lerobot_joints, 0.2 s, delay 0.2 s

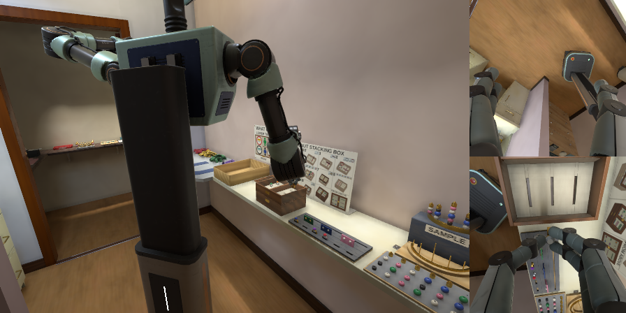R joints -3 17 108 13 -100 46, 412 -324 169, 7 -6 -100, 75 -66 9, 3, tips 0 -11 145, 12 9 146, -12 10 147. L joints 12 115 104 -63 96 -78, 385 489 612, 0 0 -100, 0 -100 0, 126, tips 0 75 145, 12 -74 147, -12 -74 147. Torso joints 935. Base. Camera -590 -383 569, 91 31 -26, 31 -95 -5
{"right_j1.pos": -3.4, "right_j2.pos": 16.7, "right_j3.pos": 107.9, "right_j4.pos": 13.3, "right_j5.pos": -100.0, "right_j6.pos": 45.9, "right_grip.pos": 2, "right_thumb_x.pos": 0.0, "right_thumb_y.pos": -10.7, "right_thumb_z.pos": 145.2, "right_index_x.pos": 11.5, "right_index_y.pos": 9.2, "right_index_z.pos": 146.2, "right_middle_x.pos": -11.5, "right_middle_y.pos": 9.6, "right_middle_z.pos": 146.8, "left_j1.pos": 11.7, "left_j2.pos": 114.9, "left_j3.pos": 103.6, "left_j4.pos": -63.3, "left_j5.pos": 95.7, "left_j6.pos": -77.6, "left_grip.pos": 100, "left_thumb_x.pos": 0.0, "left_thumb_y.pos": 75.1, "left_thumb_z.pos": 145.4, "left_index_x.pos": 11.5, "left_index_y.pos": -74.1, "left_index_z.pos": 146.5, "left_middle_x.pos": -11.5, "left_middle_y.pos": -74.1, "left_middle_z.pos": 146.5, "t1.pos": 934.8, "forward.pos": 0.0, "left.pos": 0.0, "turn_left.pos": 0.0}

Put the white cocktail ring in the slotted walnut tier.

{"right_j1.pos": 12.1, "right_j2.pos": 4.7, "right_j3.pos": 93.5, "right_j4.pos": 0.2, "right_j5.pos": -100.5, "right_j6.pos": 41.0, "right_grip.pos": 0, "right_thumb_x.pos": 0.0, "right_thumb_y.pos": -4.8, "right_thumb_z.pos": 142.9, "right_index_x.pos": 11.5, "right_index_y.pos": 5.6, "right_index_z.pos": 144.7, "right_middle_x.pos": -11.5, "right_middle_y.pos": 4.7, "right_middle_z.pos": 145.1, "left_j1.pos": 11.9, "left_j2.pos": 114.7, "left_j3.pos": 103.6, "left_j4.pos": -63.4, "left_j5.pos": 95.9, "left_j6.pos": -77.5, "left_grip.pos": 100, "left_thumb_x.pos": 0.0, "left_thumb_y.pos": 75.2, "left_thumb_z.pos": 145.4, "left_index_x.pos": 11.5, "left_index_y.pos": -74.1, "left_index_z.pos": 146.5, "left_middle_x.pos": -11.5, "left_middle_y.pos": -74.1, "left_middle_z.pos": 146.5, "t1.pos": 934.8, "forward.pos": 0.1, "left.pos": 0.0, "turn_left.pos": 0.0}
